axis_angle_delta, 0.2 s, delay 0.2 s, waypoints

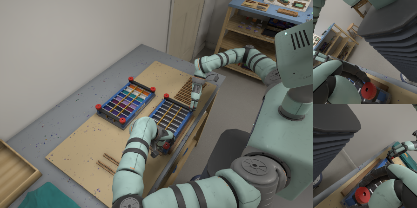R 361 -137 76, 0 0 -100, -19 98 0, 36, tips 13 17 104, 20 63 105, 7 68 106. L 363 138 76, 1 -1 -100, 42 91 0, 35, tips 12 -17 104, 20 -65 106, 5 -64 105. Base. Camera 196 530 784, 34 -59 -73, -84 -54 5

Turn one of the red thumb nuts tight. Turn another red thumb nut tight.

right position: 2.6 0.5 0.0; rotation: -0.80 -0.37 -0.48 1.2; gripper: 3.1; thumb: 0.0 0.1 0.0; index: 0.0 -0.3 0.0; middle: -0.2 -0.7 -0.1
left position: -1.9 1.1 0.0; rotation: 0.63 0.72 -0.30 0.7; gripper: 3.1; thumb: 0.0 0.0 0.0; index: 0.1 0.5 -0.1; middle: 0.1 0.5 -0.1
base: 0.0 0.0 0.0
